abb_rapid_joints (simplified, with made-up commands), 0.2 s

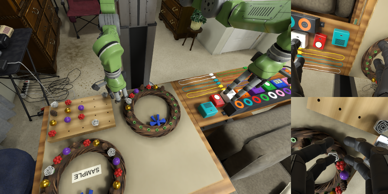R joints 7 -21 60 70 127 140 -83, 457 -245 120, 1 0 -100, -93 -37 -1, 16, tips 18 -16 146, 18 15 146, -18 16 146, -18 -16 146. L joints 3 32 51 26 125 141 -137, 642 227 258, 0 0 -100, 19 -98 0, 126, tips 18 74 147, 18 -74 147, -18 -74 147, -18 74 147. Torso joints 803. Base. Camera 833 -258 627, -54 22 -81, 30 95 6
T_ROB_R: MoveAbsJ [7.4,-20.6,60.2,69.9,126.7,139.5,-82.9], v10, fine, tool0;
T_ROB_R: g_MoveTo 15.6;
T_ROB_R: Set_thumb [18.0,-16.4,146.5];
T_ROB_R: Set_index [18.4,15.2,146.4];
T_ROB_R: Set_middle [-18.4,15.6,146.0];
T_ROB_R: Set_ring [-18.4,-15.6,146.1];
T_ROB_L: MoveAbsJ [2.9,32.2,51.1,26.1,125.2,140.8,-136.6], v10, fine, tool0;
T_ROB_L: g_MoveTo 126.1;
T_ROB_L: Set_thumb [18.4,74.0,146.6];
T_ROB_L: Set_index [18.4,-74.1,146.5];
T_ROB_L: Set_middle [-18.4,-74.1,146.5];
T_ROB_L: Set_ring [-18.4,74.1,146.5];
Set_torso [802.9];
Set_base [0.0,0.0,0.0];

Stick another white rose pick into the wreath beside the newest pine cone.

T_ROB_R: MoveAbsJ [14.1,-29.7,63.9,74.7,126.5,139.5,-91.5], v300, fine, tool0;
T_ROB_R: g_MoveTo 20.0;
T_ROB_R: Set_thumb [18.0,-17.6,146.4];
T_ROB_R: Set_index [18.4,17.4,146.5];
T_ROB_R: Set_middle [-18.4,17.5,146.1];
T_ROB_R: Set_ring [-18.4,-17.8,146.2];
T_ROB_L: MoveAbsJ [2.9,32.7,50.5,26.1,125.4,140.5,-136.3], v20, fine, tool0;
